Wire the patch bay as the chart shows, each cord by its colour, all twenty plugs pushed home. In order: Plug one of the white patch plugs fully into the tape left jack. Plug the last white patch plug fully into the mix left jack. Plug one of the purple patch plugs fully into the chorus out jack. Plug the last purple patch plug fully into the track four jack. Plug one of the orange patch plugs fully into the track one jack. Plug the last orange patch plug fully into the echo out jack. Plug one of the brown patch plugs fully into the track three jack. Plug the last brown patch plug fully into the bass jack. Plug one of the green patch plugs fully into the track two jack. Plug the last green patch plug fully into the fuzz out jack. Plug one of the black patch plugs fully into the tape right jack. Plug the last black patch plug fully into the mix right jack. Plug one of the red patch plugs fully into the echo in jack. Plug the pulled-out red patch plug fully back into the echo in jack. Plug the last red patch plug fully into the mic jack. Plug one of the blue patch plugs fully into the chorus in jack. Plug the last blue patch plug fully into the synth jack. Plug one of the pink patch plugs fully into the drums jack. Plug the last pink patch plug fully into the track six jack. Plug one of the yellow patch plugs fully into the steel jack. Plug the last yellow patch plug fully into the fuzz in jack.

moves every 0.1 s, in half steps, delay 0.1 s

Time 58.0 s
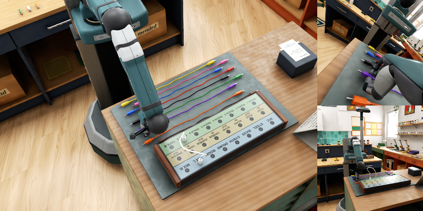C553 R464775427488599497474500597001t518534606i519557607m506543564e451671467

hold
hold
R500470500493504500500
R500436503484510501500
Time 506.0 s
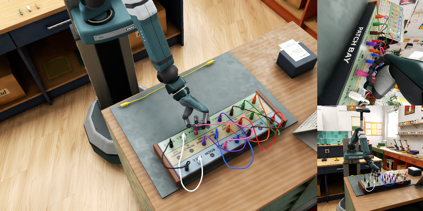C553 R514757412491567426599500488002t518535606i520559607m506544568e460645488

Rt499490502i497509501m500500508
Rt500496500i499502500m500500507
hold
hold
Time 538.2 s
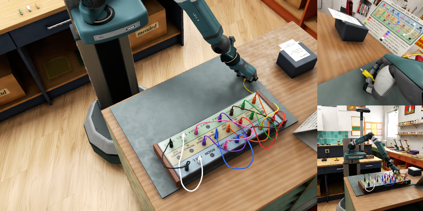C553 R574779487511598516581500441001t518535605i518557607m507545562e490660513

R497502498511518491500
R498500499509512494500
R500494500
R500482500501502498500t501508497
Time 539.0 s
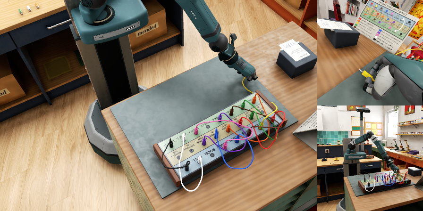C553 R574774487519596521574500433002t518534606i519557607m507545562e488657514

hold
hold
hold
R500468500496494499500
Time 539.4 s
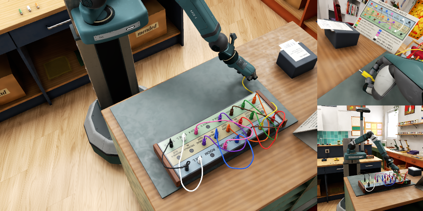C553 R574774487519596521574500433002t518534607i519556607m507545562e488657514

R500434500490490500500
R500402500487486501500t500504498i501495497
R496388499483482500500
R481380492471472499500
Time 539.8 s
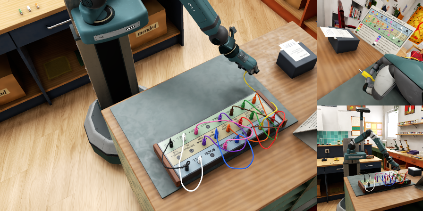C553 R574759487517597515579495439002t518534606i519556607m507545562e482645516

R463384483457462502500t500505498i501494496
R444410472448458505500t501506498i502493496
R431442466442456506500t501507497i502492495
R423468460437458507500t501508496i502491494
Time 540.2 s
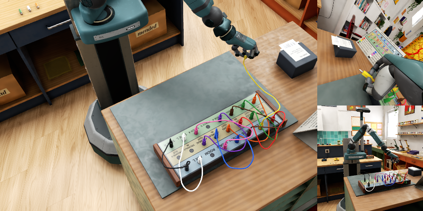C553 R565738481516598488592481467002t518534606i519556607m507545562e468631520

R420482458434460507500t500509496i501490494
R420492453434464510500
R427500448432468513500
R451506434431470515500
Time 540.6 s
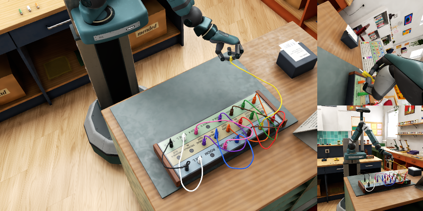C553 R549734471520583448598480504001t518534606i519556607m507545562e460626519

R482512421432474516500
R534518414449482513500t501508497i502492495
R580520412469490510500t501509496i502491494
R607522419482494505500i502490494
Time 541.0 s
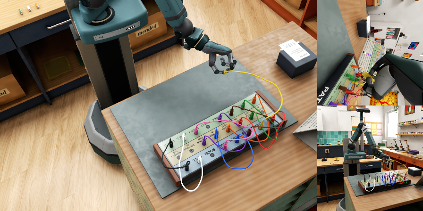C553 R553736452524557421596497527001t518534606i519556608m507545562e468634511

R614524426492496501500
R616532430494498501500
R609540432496498499500
R582556443
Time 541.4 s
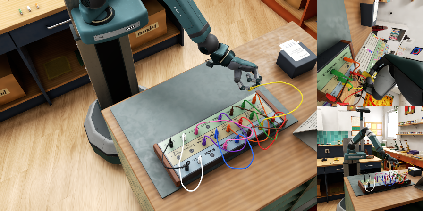C553 R573742438524553419596500529001t518534606i519556608m507545562e480653503

R553566456498500499500
R528560471
R514546483500502500500
R506526495
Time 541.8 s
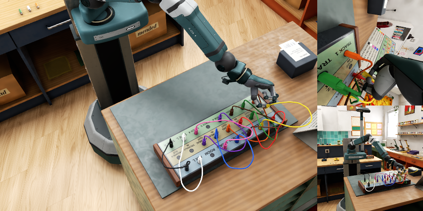C553 R583754428524552418596500528001t518534606i519556608m507545562e486668498

R503510500t500508496i502491494
R500500503500500497500t499504498i501494496
R499500502t500505498i501495498
hold
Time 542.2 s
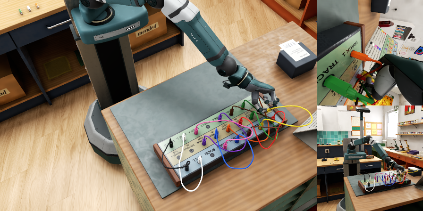C553 R583756428524552418596500528002t518534606i519556608m507545562e486670498

R500500500
hold
hold
hold
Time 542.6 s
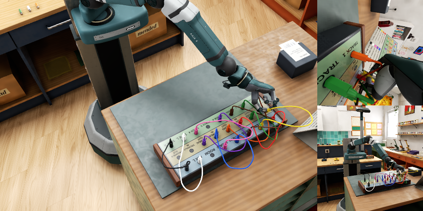C553 R584756428524552418596499528001t518534606i519557608m507545562e486670498

R495504504
R490508507499500502500
R493510507
R498508503
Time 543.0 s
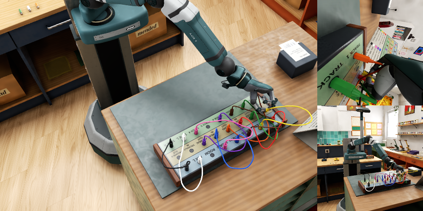C553 R582757429524552418596500528001t518534606i519557608m507545562e486669498

R499508502500500500500
R499506502
hold
hold
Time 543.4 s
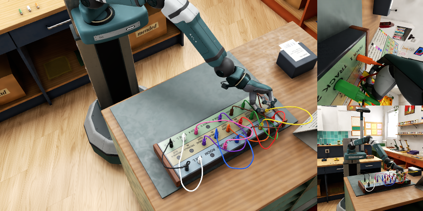C553 R582759430524552418596500528002t518534606i519557609m507545562e487670498

hold
hold
hold
R499502502506502502500
R497502505510504503500
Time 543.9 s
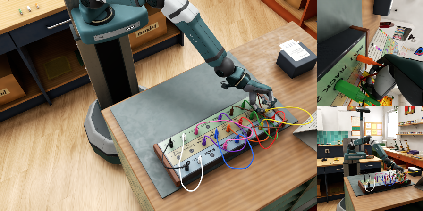C553 R582759430524552418596500528002t518534607i519557609m507545562e487670498

R495502507512504504500
R496502509512504504500i501494497
R497502510512504504500t501507497i501493496
R496504512514504505500i501492495
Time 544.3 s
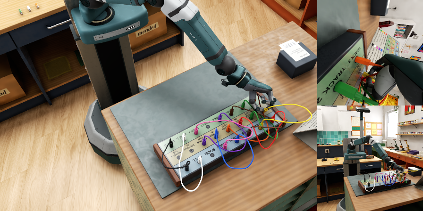C553 R581759431520559422597500525002t517534607i519557609m507545562e486668499

R496504512514504505500t502509496i502491495
R496506512512504504500t502510495i502490494
R496508509509504501500t503512494i503489493
R495510507t503512493i502488493
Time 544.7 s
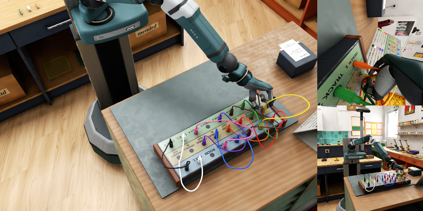C553 R581760433517566427597500522002t516534607i518557609m507545562e486667499

R497510500
R498510496i495489494
R497508493
hold
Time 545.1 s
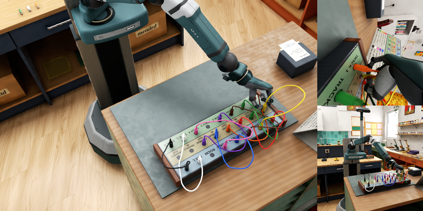C553 R581761434516567428598500522001t515535606i521557609m507545562e486668499

Rt503510495i502489493
Rt503511494i503488492
Rt503512494
hold
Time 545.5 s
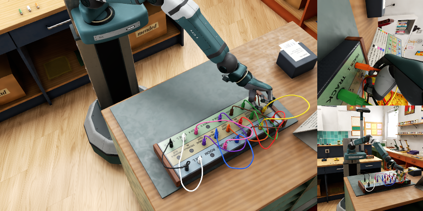C553 R581761433516567428598500522002t516535606i519557609m507545562e486668499

hold
R497502505
R496502509
R494504508
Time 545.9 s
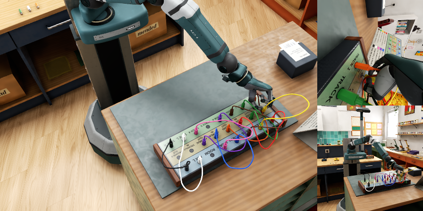C553 R580761434516567428598500522001t517535606i519557609m507545562e486667499

R496504502
R500504497
R502504497
R503504500
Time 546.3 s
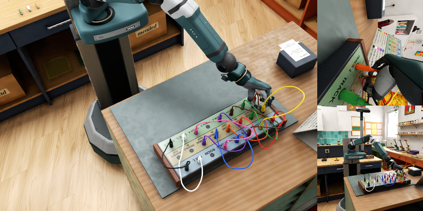C553 R580761434516567428598500522002t517534607i519557608m507545562e486667499

R503504502
R500502503
R496502502
hold
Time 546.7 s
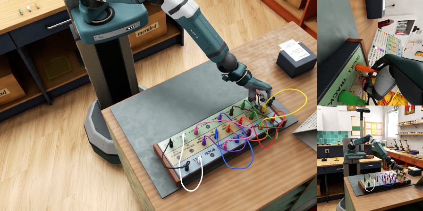C553 R581761435516567428598500522002t517534607i519556608m507545562e486667499

R498502499
R500502497
hold
hold
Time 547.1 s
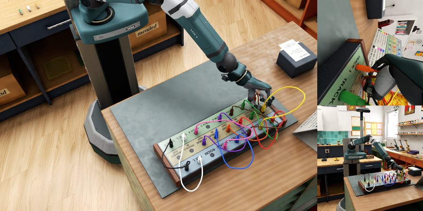C553 R580761435516567428598500522002t517534607i519556608m507545562e486667499

hold
hold
R502502501
hold
R499504502
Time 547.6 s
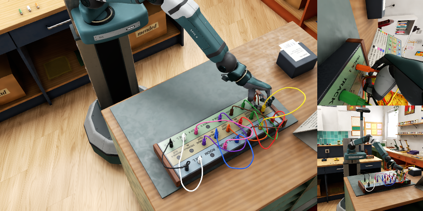C553 R580761435516567428598500522002t517534607i519556608m507545562e486667499

hold
R498504499
R498504496
R501504496
